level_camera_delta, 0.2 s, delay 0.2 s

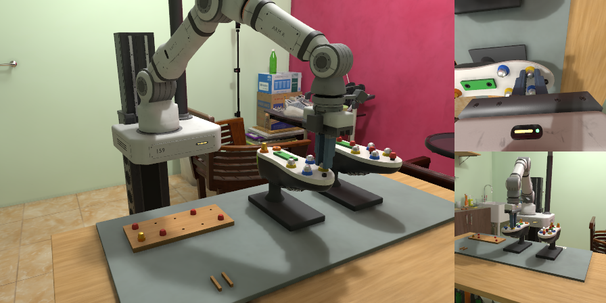R 217 263 750, 0 100 1, 46 1 -89, 15. Base. Camera 445, -1 30 95, 100 2 0

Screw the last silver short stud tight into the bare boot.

R499499499500500500515 B500500500
